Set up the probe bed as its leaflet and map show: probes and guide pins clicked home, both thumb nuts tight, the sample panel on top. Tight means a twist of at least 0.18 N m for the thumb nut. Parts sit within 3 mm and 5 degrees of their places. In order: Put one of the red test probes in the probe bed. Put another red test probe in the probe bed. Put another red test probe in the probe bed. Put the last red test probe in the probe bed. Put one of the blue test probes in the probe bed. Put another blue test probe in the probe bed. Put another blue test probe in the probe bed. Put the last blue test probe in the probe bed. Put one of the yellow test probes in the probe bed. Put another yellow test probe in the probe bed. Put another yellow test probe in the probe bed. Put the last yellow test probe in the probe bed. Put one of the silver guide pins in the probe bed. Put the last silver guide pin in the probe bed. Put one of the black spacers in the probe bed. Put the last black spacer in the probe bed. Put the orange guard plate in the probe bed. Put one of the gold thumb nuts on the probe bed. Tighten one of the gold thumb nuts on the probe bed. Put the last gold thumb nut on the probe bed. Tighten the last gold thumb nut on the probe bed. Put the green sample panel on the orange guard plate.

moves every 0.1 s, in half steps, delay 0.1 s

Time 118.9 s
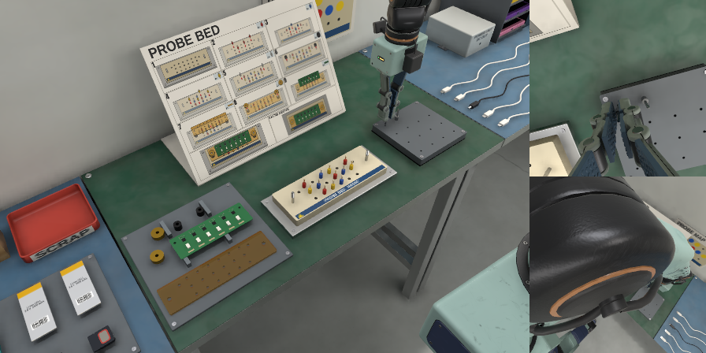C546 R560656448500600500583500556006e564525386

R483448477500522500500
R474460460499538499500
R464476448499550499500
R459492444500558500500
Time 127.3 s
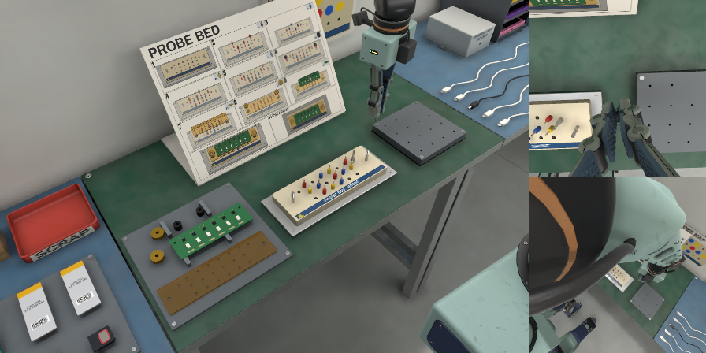C546 R549646435500600501563499578006e563513376

R426500430497452500500
R427500431500454500500
R426500430500454500500
R426500433499452501500
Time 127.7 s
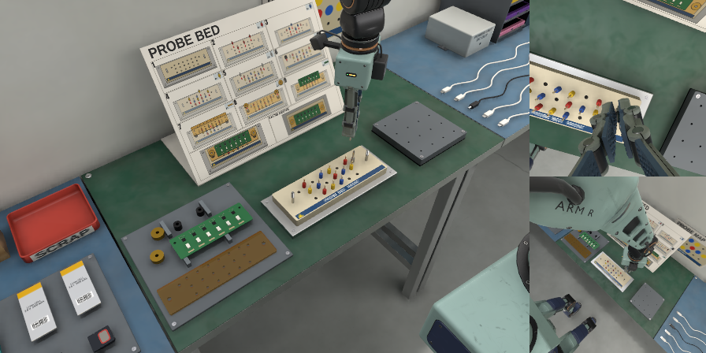C546 R533646419500600500531499595006e558509369

R427500431497452500500
R427502431499454501500
R425504431500456500500
R432510435500460500500
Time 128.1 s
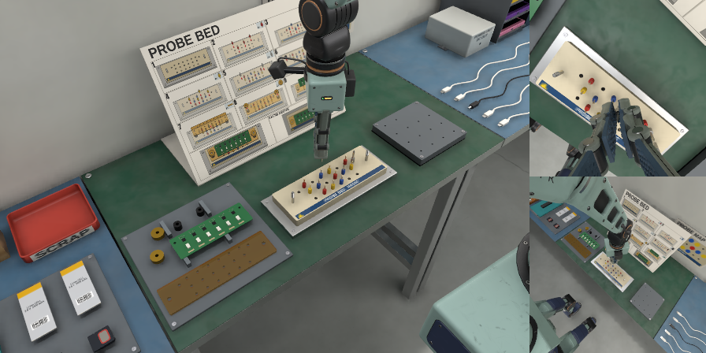C546 R517646404500600500495500600006e552506364

R450528451499470501500
R467544470499480501500
R487538488
R497518497
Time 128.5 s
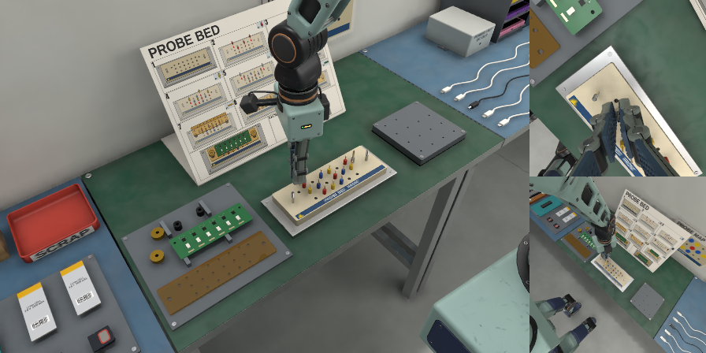C546 R507653394500600499475501597006e545509362

R501506499
hold
hold
hold
R500502500
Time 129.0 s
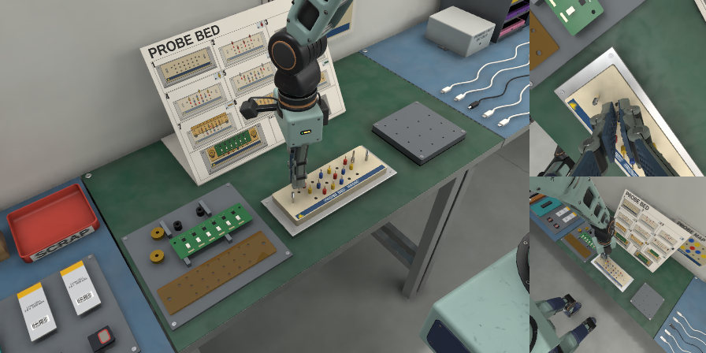C546 R507654394500600500475500597006e544511363

R500506497
R500512497
R501514499
R500510500
